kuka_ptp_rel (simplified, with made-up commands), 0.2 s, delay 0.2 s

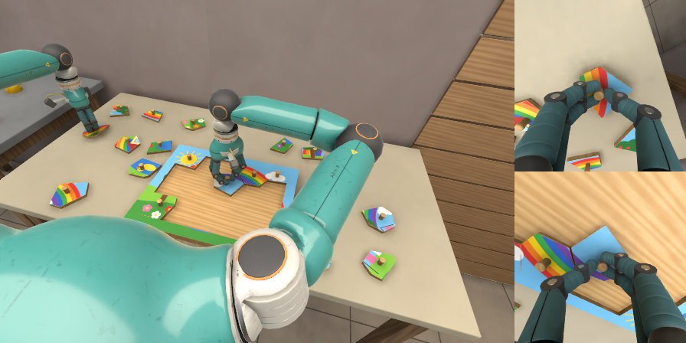R joints 118 64 -68 118 -83 94 144, 457 -118 798, 0 -1 -100, -45 90 -1, 3, tips 0 -11 145, 12 9 146, -12 9 146. L joints 127 73 -97 61 -72 84 60, 645 391 790, 0 0 -100, 70 72 0, 3, tips 0 12 145, 12 -8 146, -12 -8 146. Torso joints 276. Base. Camera -40 -210 1325, 71 1 -70, 7 -100 6

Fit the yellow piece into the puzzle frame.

R: PTP_REL {A1 0.18, A2 0.01, A3 0.13, A4 -0.06, A5 0.23, A6 0.18, A7 0.00}
R: GRIP(30.3)
R: SET_thumb({thumb_x 0.0, thumb_y -1.9, thumb_z -0.1})
L: PTP_REL {A1 1.82, A2 0.16, A3 0.68, A4 2.17, A5 -0.25, A6 1.66, A7 0.23}
L: GRIP(0.0)
